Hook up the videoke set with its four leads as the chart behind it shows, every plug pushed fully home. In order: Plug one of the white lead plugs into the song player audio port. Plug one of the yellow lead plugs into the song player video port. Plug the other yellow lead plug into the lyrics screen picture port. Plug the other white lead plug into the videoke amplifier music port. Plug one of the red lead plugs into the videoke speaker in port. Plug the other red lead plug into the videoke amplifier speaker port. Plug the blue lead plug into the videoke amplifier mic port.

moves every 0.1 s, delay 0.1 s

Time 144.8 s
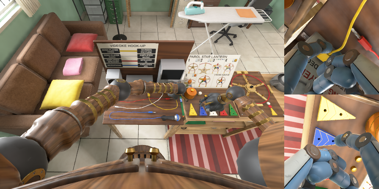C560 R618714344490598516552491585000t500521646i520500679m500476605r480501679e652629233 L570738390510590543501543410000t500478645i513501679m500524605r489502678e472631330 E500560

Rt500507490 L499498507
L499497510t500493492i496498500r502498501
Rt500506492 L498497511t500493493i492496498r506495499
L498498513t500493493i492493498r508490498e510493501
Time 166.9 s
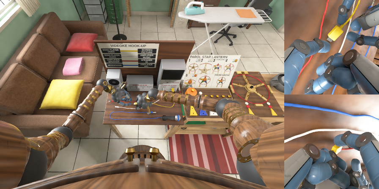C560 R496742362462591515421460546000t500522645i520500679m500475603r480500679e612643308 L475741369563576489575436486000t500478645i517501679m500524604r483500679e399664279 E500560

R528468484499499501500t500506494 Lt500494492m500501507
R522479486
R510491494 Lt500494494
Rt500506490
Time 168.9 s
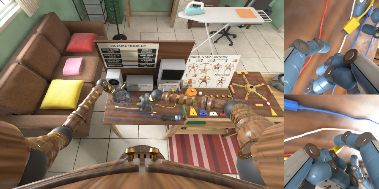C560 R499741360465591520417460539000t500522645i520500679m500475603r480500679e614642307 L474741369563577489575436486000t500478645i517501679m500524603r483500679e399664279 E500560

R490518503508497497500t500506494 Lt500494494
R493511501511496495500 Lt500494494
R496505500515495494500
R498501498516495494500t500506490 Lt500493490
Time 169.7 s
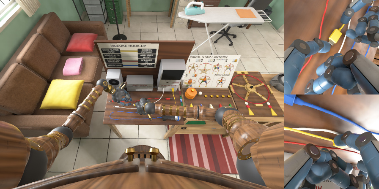C560 R496747363474582551407464510000t500522645i520500679m500476603r480500679e608651300 L474741369563577489575436486000t500478645i517501679m500524604r483500679e399664279 E500560

R502498502514496496500t500506493 Lt500494493
R501499501508498498500t500506493
Rt500506494 Lt500494494
R500500499501500500500 Lt500494493
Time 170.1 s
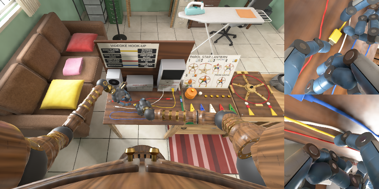C560 R497746364475576560406467502000t500522647i520500679m500475603r480500679e608653297 L474741369563577489575436486000t500478646i517501679m500524604r483500679e399664279 E500560

Lt500494490
R501499498t500506490
R502495498498501501500 Lt500494490
R504484499492502502500
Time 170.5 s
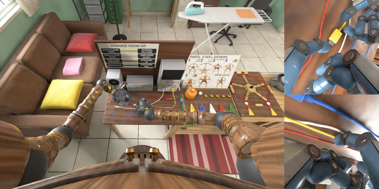C560 R497745364474576560406466503000t500522645i520500679m500476604r480500679e608653297 L474741369563577489575436486000t500478644i517501679m500524604r483500679e399664279 E500560

R507476498486504504500t500506492 Lt500494492
R507480497484505505500 Lt500494493
R505487496483505506500t500506493 Lt500494494
R504490495483506506500t500506493 Lt500494494
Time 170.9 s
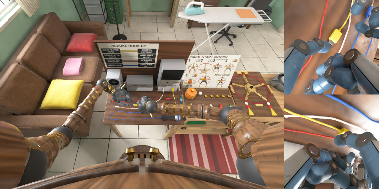C560 R499738362472586543409462518000t500522645i520500679m500475603r481500679e614646302 L474741369563577489575436486000t500478646i517501679m500525603r483500679e399664279 E500560

R505491496483506506500t500506494
R506491496483506507500 Lt500493490
R506491496484506507500
R506492495484506508500t500506490e509487508 Lt500494490
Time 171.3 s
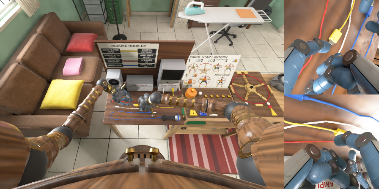C560 R501734359466591524416459536000t500522647i520500679m500476604r481500679e618641305 L474741369563577489575436486000t500478645i517501679m500524604r483500679e399664279 E500560

R506493496486506507500
R503495498492503504500 Lt500494492
Lt500494493
Lt500494494
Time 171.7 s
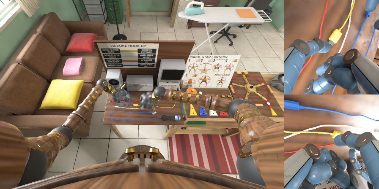C560 R502733358461591514421459546000t500522645i520500679m500476603r481500679e620639306 L474741369563577489575436486000t500478645i517501679m500525603r483500679e399664279 E500560

Rt500506493 Lt500494494
hold
Rt500506494 Lt500493490
R501500500 Lt500494490
Lt500494490
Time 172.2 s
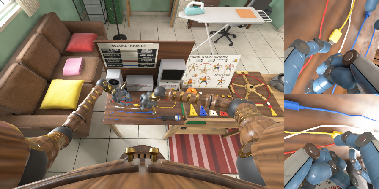C560 R503733358462591514421460546000t500522646i520500679m500475603r481500679e620638306 L474741369563577489575436486000t500478646i517501679m500524604r483500679e399664279 E500560

Rt500506490 Lm500501507
R500500499 Lt500494492
Lt500494493
Rt500506492 Lt500494494
L508502497t500494494
Rt500506493 L519507494500499500500e507502502
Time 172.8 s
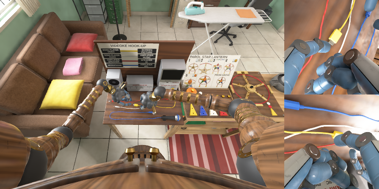C560 R503733358462591514421460546000t500522645i520500679m500476603r481500679e620638306 L475741369563577489575436486000t500478646i517501679m500524604r483500679e400664279 E500560

Rt500506493 L523510493t500494490
Rt500506494 L520511494
L513511495
L504511497501499500500t500494492
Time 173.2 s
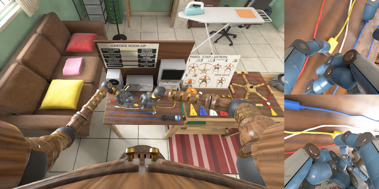C560 R503733358462591514421460546000t500522647i520500679m500476603r481500679e620638306 L484746366563576489575436487000t500478644i517501679m500524604r483500679e403665279 E500560

Rt500506490 L500507499
Lt500494493
Lt500494494
Rt500506492 Lt500494494
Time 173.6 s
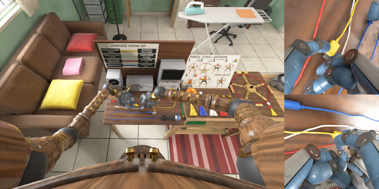C560 R503733358462591514421460546000t500522645i520500679m500476603r481500679e620638306 L484749366564577490575436487000t500478645i517501679m500525603r483500679e404666279 E500560

Li495499500r505500500
Rt500506493 Lt500494490i490499497r510500497
Rt500506493 Li489500497r511500497
Rt500506494 Li487500495r512499495
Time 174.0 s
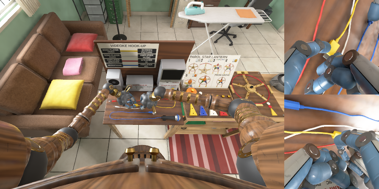C560 R503733358462591514421460546000t500522645i520500679m500475603r481500679e620638306 L484748366564577490575436487000t500478646i514500679m500524604r486501679e404666279 E500560

Li487499494r513497494
Li484498491r515496492
Rt500506490 Lt500494493i482498489r517495489
Lt500494494i482497489r518494489
Lt500494494
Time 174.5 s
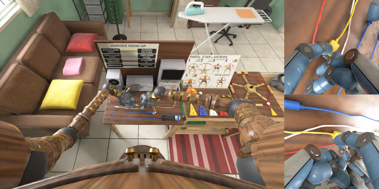C560 R503733359462591514421460546000t500522645i520500679m500476604r481500679e620638306 L484748366564576490575436487000t500478645i511500679m500525603r488501680e404666279 E500560

hold
hold
R493501496t500506493 L500488500500503501500
R487503493 L499475501500506501500
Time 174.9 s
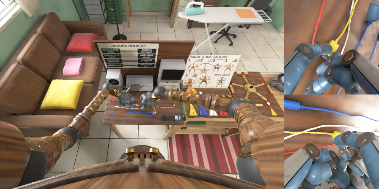C560 R501733358461591514421459546000t500522645i520500679m500475603r481500679e619639306 L484746366563577489575436486000t500478646i511497679m500524604r488497680e404665280 E500560

R490503494t500506494 L499475503500511500500e489485527
L499483505500516499500e491480540
L501486506500518500500
Rt500506490 L501487506500517500500
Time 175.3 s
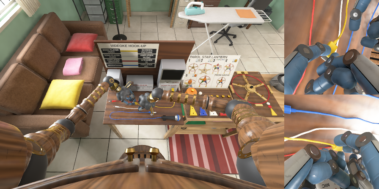C560 R499734357462591514421460546000t500522646i520500679m500476604r481500679e618641306 L484738368559577476571436470000t500478647i511496679m500524603r488496680e400658293 E500560

L501491503500511500500
L500496500
Rt500506492
hold
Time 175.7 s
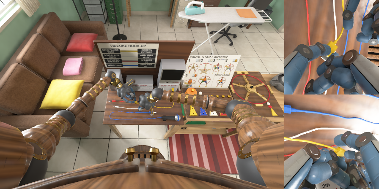C560 R499734356462591514421460546000t500522645i520500679m500476603r481500679e617641306 L484736369556577470567436463000t500478646i511496679m500524604r488496680e400655298 E500560

Rt500506493
hold
R500499500t500506494
hold
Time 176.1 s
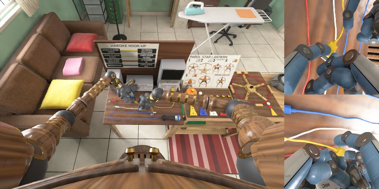C560 R499734357462591514421460546000t500522646i520500679m500475603r481500679e618641306 L484736369557577470567436463000t500478647i511496679m500524604r488496680e401655298 E500560

hold
Rt500506490
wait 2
R495505507500501500500t500506492
R490511515
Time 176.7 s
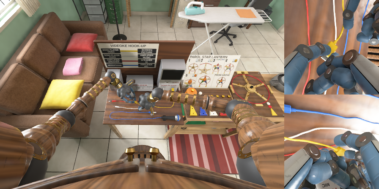C560 R499734357462591514421460546000t500522645i520500679m500476603r481500679e617640306 L484736369557577470567436463000t500478646i511496679m500524604r488496680e401656298 E500560

R488511515500501500500t500506493
R489508511
R490506507t500506494
R492504504
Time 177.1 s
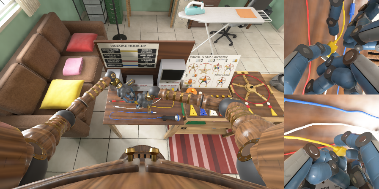C560 R494739363462591514421460547000t500522646i520500679m500475603r481500679e609643310 L484736369557577470567436463000t500478647i511496679m500524603r488496680e401655298 E500560

R496502501
Rt500506490
R500499499
hold
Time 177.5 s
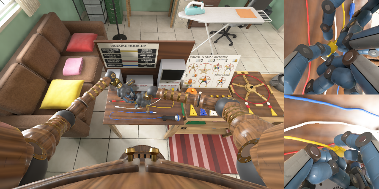C560 R492740364462591514421460547000t500522646i520500679m500476604r481500679e608643310 L484736369557577470567436463000t500478646i511496679m500524604r488496680e401656298 E500560

Rt500506492
hold
Rt500506493i492500499r508500499
Rt500506493
Rt500506494i492500499r508500499
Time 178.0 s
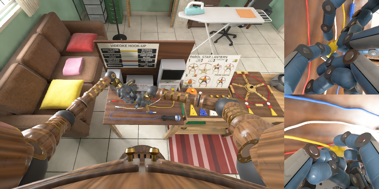C560 R492740364462591515421460547000t500522646i517500679m500475603r483500679e608643310 L484736369557577470567436463000t500478647i511496679m500524603r488496680e401656298 E500560

Ri493500500r508500499
Ri496500501r508501499
Rt500506490i497501501r508501498
Ri496501499r509502497
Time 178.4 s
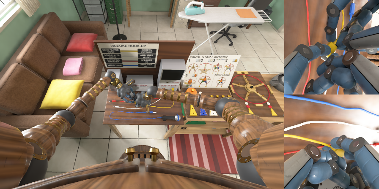C560 R492740364462591515421460547000t500522646i512499680m500476604r489500680e608643310 L484736369557577470568436463000t500478646i511495679m500524604r488495680e401655298 E500560

Rt500506490i494502498r510502495
Ri493502496r510502494
Rt500506492i491502494r506502495
Rt500506493i492501495r503502497
Rt500506494i492501495r502501497
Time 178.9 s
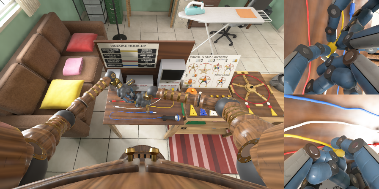C560 R492740364462591515421460547000t500522645i511500679m500475603r489500680e608643310 L484736369556577470568436463000t500478647i511495679m500524603r488495680e401655298 E500560

hold
Li508500501r495500500
Lt500494490r493500501
Li508500501r492500501
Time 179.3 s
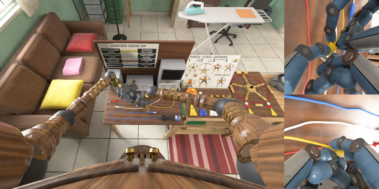C560 R492740364462591515421460547000t500522646i509501678m500476604r488501679e608643310 L484736369557577470568436463000t500478646i512495679m500524604r488495679e401656298 E500560

Li506501501r494501501
Li501503500r499503500
Li499504499r502504499
Lt500494493i498503499
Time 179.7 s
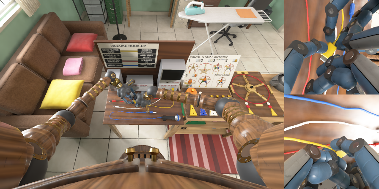C560 R492740364462591515421460547000t500522646i509501678m500476603r487501679e608643310 L484736369557577470567436463000t500478645i519496680m500524603r481496680e401656298 E500560

Li498502499r501502499
Lt500494494
Lt500494494r500501500
Lt500494493
